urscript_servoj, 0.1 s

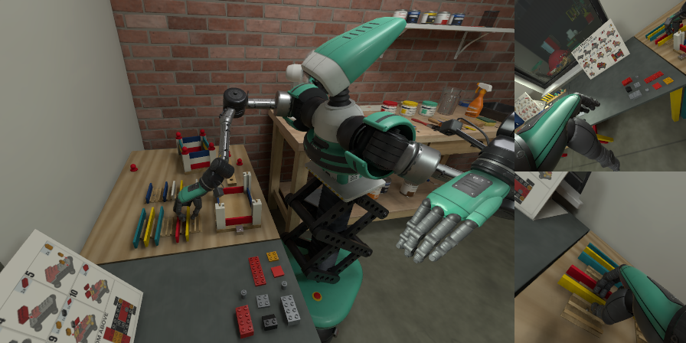R joints 107 20 -117 92 46 -66 101, 612 -34 800, 13 -3 -99, 97 -18 14, 15, tips 15 31 124, 24 62 125, 7 62 125, -10 40 66, -21 39 60. L joints 122 135 -64 128 107 -94 -3, 233 483 1068, 0 1 -100, -100 -1 0, 96, tips 15 12 123, 21 -106 124, 4 -106 125, -13 -107 122, -28 -104 102. Torso joints 185. Base. Camera 651 649 1385, -34 -78 -52, -92 38 3
servoj([1.8740, 0.3420, -2.0345, 1.6031, 0.8013, -1.1599, 1.7652]) # right
rq_move(214) # right
set_thumb([0.015, 0.031, 0.124]) # right
set_index([0.024, 0.062, 0.125]) # right
set_middle([0.007, 0.062, 0.125]) # right
set_ring([-0.010, 0.040, 0.066]) # right
set_little([-0.021, 0.039, 0.060]) # right
servoj([2.1277, 2.3518, -1.1179, 2.2352, 1.8693, -1.6355, -0.0607]) # left
rq_move(0) # left
set_thumb([0.015, 0.012, 0.123]) # left
set_index([0.021, -0.106, 0.124]) # left
set_middle([0.004, -0.106, 0.125]) # left
set_ring([-0.013, -0.107, 0.122]) # left
set_little([-0.028, -0.104, 0.102]) # left
set_torso([0.185])
set_base([0.000, 0.000, 0.0000])

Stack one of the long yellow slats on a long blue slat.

servoj([1.8607, 0.3374, -2.0377, 1.5957, 0.7868, -1.1556, 1.7732]) # right
rq_move(236) # right
set_thumb([0.015, 0.036, 0.124]) # right
set_index([0.024, 0.058, 0.125]) # right
set_middle([0.007, 0.058, 0.125]) # right
set_ring([-0.010, 0.041, 0.066]) # right
set_little([-0.021, 0.039, 0.059]) # right
